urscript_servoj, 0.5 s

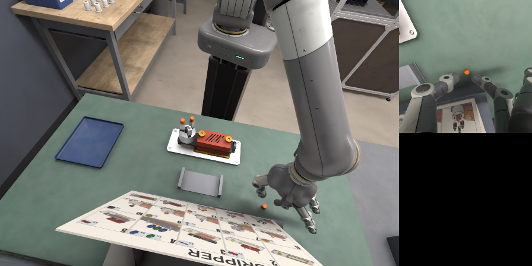R joints -18 53 31 90 -48 54 -40, 524 381 74, -2 0 -100, 4 100 0, 27, tips 0 -26 175, 30 124 157, 0 24 178, -30 125 156. Torso joints 863. Base. Camera 817 231 641, -56 -22 -80, -47 88 9
servoj([-0.3080, 0.9335, 0.5358, 1.5791, -0.8412, 0.9448, -0.6973])
rq_move(210)
set_thumb([0.000, -0.026, 0.175])
set_index([0.030, 0.124, 0.157])
set_middle([0.000, 0.024, 0.178])
set_ring([-0.030, 0.125, 0.156])
set_torso([0.863])
set_base([0.000, 0.000, 0.0000])

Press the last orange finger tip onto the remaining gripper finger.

servoj([-0.3168, 0.9926, 0.5347, 1.5494, -0.8852, 0.9135, -0.6814])
set_middle([0.000, 0.023, 0.178])
set_base([0.000, 0.000, -0.0005])
